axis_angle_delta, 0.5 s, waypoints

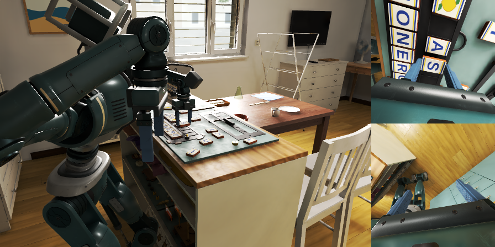R 301 -361 297, 0 0 -100, 0 -100 0, 110. L 298 404 55, 0 -1 -100, 86 51 -1, 55. Base. Camera 403 -843 522, -7 93 -36, 100 7 0

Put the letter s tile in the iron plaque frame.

right position: 0.0 -0.1 -0.1
left position: 0.0 0.2 -0.6; rotation: 0.93 -0.28 -0.23 0.1; gripper: 4.8
